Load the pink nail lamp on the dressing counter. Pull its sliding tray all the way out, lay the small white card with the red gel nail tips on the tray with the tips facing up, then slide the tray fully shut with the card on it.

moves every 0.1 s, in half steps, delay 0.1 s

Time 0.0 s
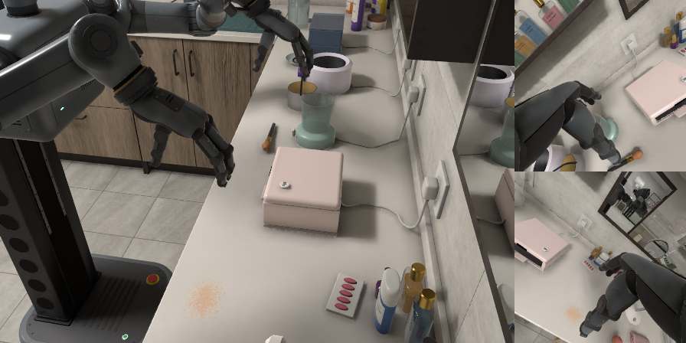C536 R477601398501600500598499481096t517487622i529606624m506607625r482607621e374586371 L517607501500600500402500520096t517513622i529394623m506393625r482393621e463604581

hold
Lm500502500
Lm500519499r501511502
Lm500544486r504542495
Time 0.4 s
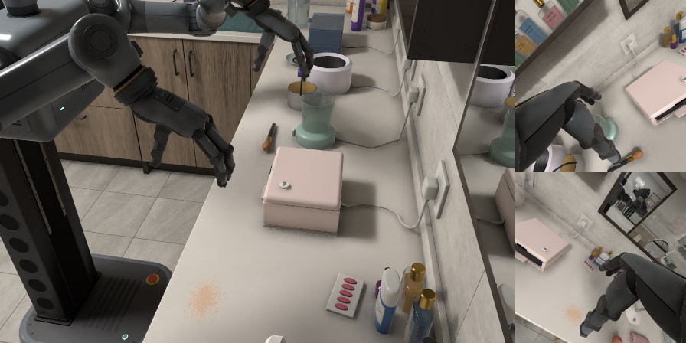C536 R477601398501600500598499481096t517487622i529606624m506607625r482607621e374586371 L517607501500600500402500520096t517513622i529394623m506398625r482395621e463604581

Li500501500m500556464r505564468
Lm500543457r504553450
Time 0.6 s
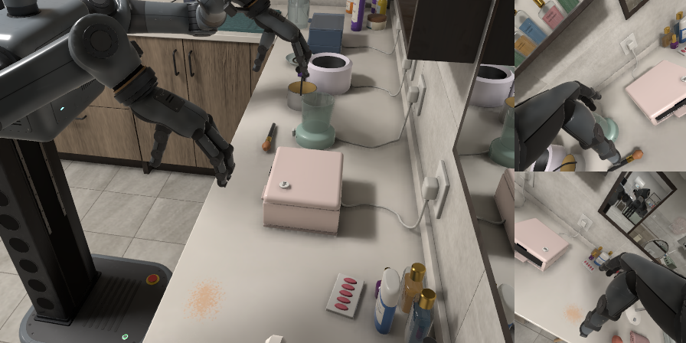C536 R477601399501600500598499481096t517487622i529606624m506607625r482607621e374586371 L517607501500600500402500520087t517513622i529394623m506425618r484420621e463604581

Lm500520467r501526455
hold
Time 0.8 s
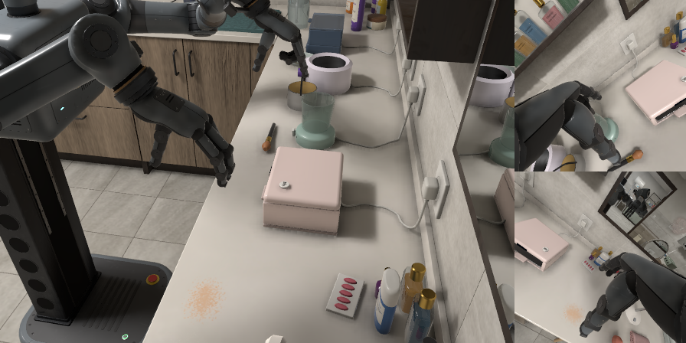C536 R477601399501600500598499481096t517487622i529606624m506607625r482607621e374586371 L517607502500600500402500520072t517513622i529395624m506454587r487459584e463604581

Lm500502493r500501493
Lm500501496r500500495
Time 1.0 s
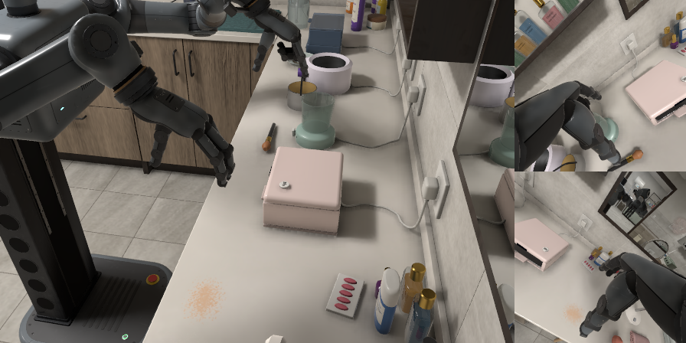C536 R477601399501600500598499481096t517487622i529606624m506607625r482607621e374586371 L517607501500600500402500520071t517513622i529395624m506456578r487460571e463604581

Rm500498500
Rm500481499r501490501
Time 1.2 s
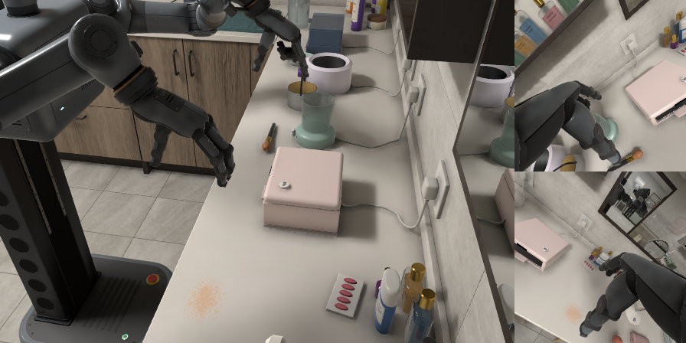C536 R477601399501600500598499481096t517487622i529606624m506607625r482607621e374586371 L517607501500600500402500520071t517513622i529395624m506457576r487460568e463604581

Rm500456486r504458495
Ri500499500m500444464r505436468
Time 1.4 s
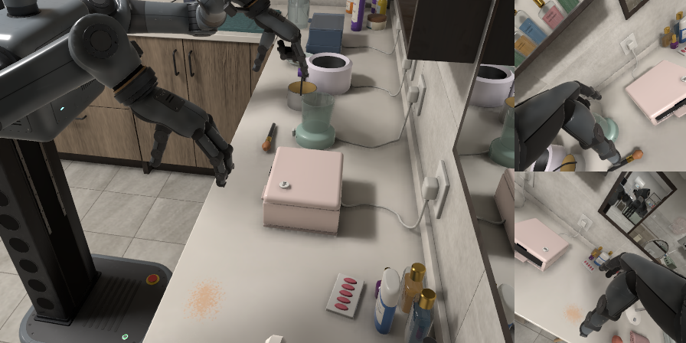C536 R477601399501600500598499481092t517487622i529606624m506587623r483593622e374586371 L517607501500600500402500520071t517513622i529395624m506457575r487460567e463604581

Rm500456457r504447448
Rm500480467r501474453
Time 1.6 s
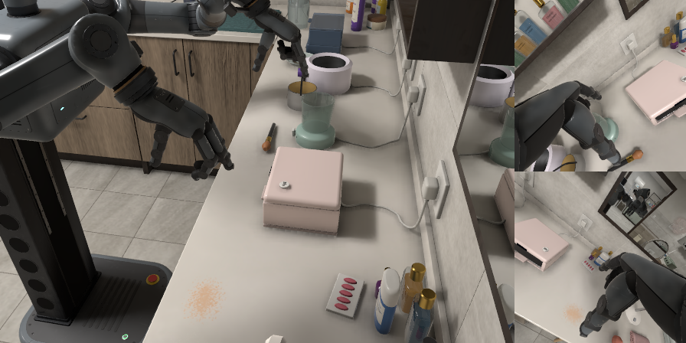C536 R477601399501600500598499481076t517487622i529605624m506555602r487552605e374586371 L517607501500600500402500520071t517513622i529395624m506457575r487460567e463604581

Rr500496474
Rm500498493r500500492
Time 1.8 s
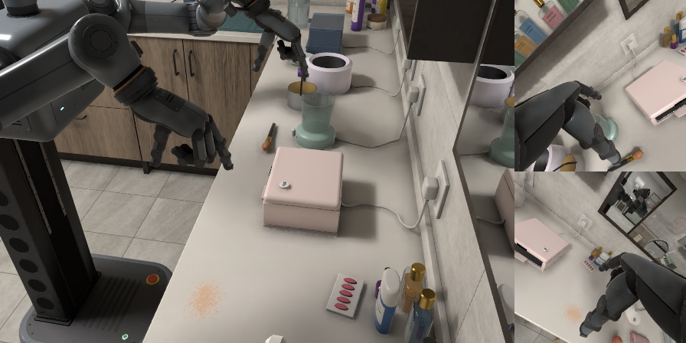C536 R477601399501600500598499481071t517487622i529605624m506544581r487540572e374586371 L517607501500600500402500520071t517513622i529395624m506457575r487460567e463604581

Ri500499501m500500496r500500497 Li500501501
R504502506500498500500t500506502i499489502m500500497 L496502498502502498500t500494502i499511502
